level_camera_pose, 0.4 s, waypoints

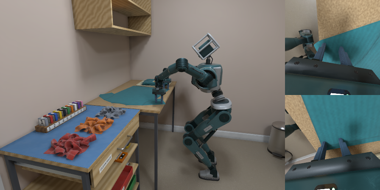R 267 489 2000, 0 100 0, -90 0 44, 39. L 138 487 1491, 1 100 -1, -90 1 45, 42. Base. Camera 1303, -1 27 96, 100 2 0
R567622750500600500410500544039 L534622623501600499410501545042 B500500500

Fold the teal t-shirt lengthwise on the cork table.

R567623750501600500410500543039 L534622623501600499410501543040
